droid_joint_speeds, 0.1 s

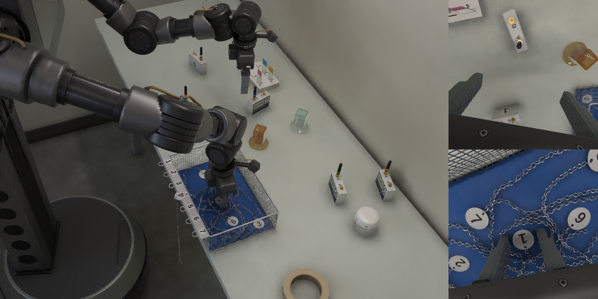R joints 77 19 -123 74 -51 -2 -44, 540 -222 799, 0 0 -100, 21 -98 0, 39. L joints 41 -10 -6 70 -11 -112 21, 628 124 946, 0 0 -100, 0 -100 0, 110. Torso joints 844. Base. Camera 435 -1095 1956, 8 67 -74, 100 -9 3

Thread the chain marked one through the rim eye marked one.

[-0.03, -0.03, -0.01, -0.10, 0.02, 0.03, -0.05, 0.65, 0.00, 0.00, 0.00, -0.01, 0.00, 0.01, 0.00, 0.00, 0.000, 0.000, 0.000, 0.00]
